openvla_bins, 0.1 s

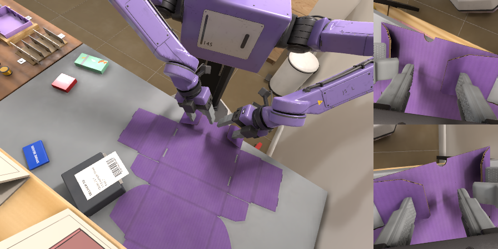R 51 -23 660, 32 59 74, 87 14 -48, 60. L 138 14 652, -52 22 82, 76 56 33, 60. Base. Camera 618, 12 -46 -88

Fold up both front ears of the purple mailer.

127 127 127 129 127 129 163 129 128 127 129 129 128 163 128 128 128
